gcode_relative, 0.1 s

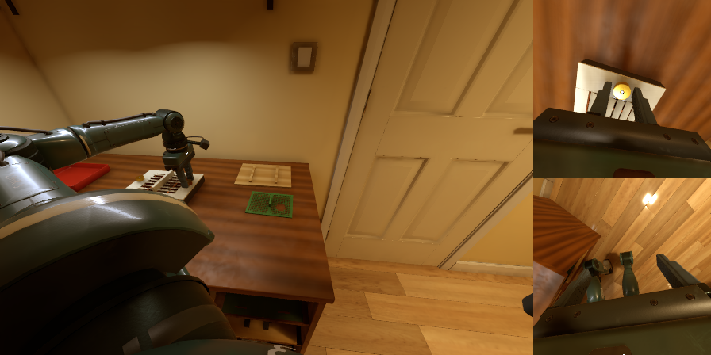R 384 -163 168, 0 0 -100, 0 -100 0, 110. L 257 619 54, 0 0 -100, -76 -65 0, 35. Base. Head 45 34. Camera 92 62 413, 59 59 -56, 71 -71 0

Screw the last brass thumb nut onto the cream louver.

T2 G91 G1 X0.0 Y0.0 Z0.0 A0.2 B-0.2 C12.6 S35.4
